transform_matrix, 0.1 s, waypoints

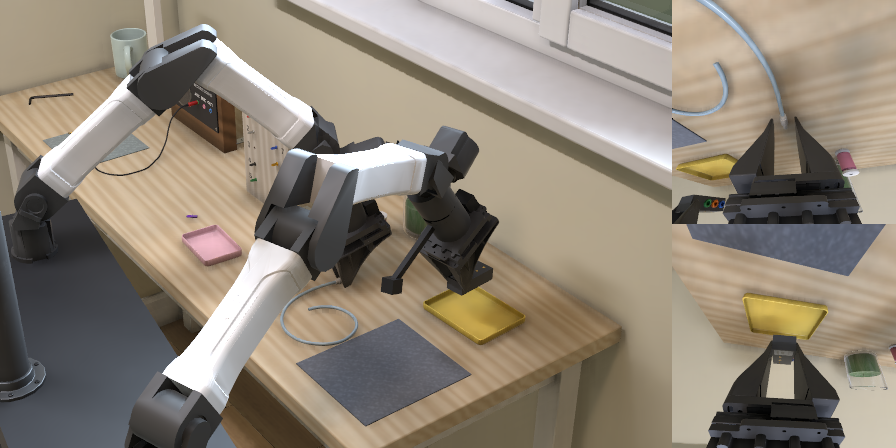R 605 -48 79, 54 11 -83, -24 97 -3, 29. L 503 132 14, 31 -1 -95, 6 100 1, 28. Camera -184 -1215 1008, 39 77 -51, 89 -45 -1
right matrix: -0.805 -0.239 0.542 0.605 -0.216 0.970 0.108 -0.048 -0.552 -0.030 -0.833 0.079; gripper: 0.029
left matrix: -0.947 0.061 0.315 0.503 0.059 0.998 -0.014 0.132 -0.315 0.006 -0.949 0.014; gripper: 0.028

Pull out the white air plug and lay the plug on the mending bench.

right matrix: -0.801 -0.255 0.542 0.604 -0.228 0.967 0.118 -0.048 -0.553 -0.029 -0.832 0.079; gripper: 0.019
left matrix: -0.952 0.058 0.301 0.503 0.057 0.998 -0.011 0.132 -0.301 0.007 -0.954 0.014
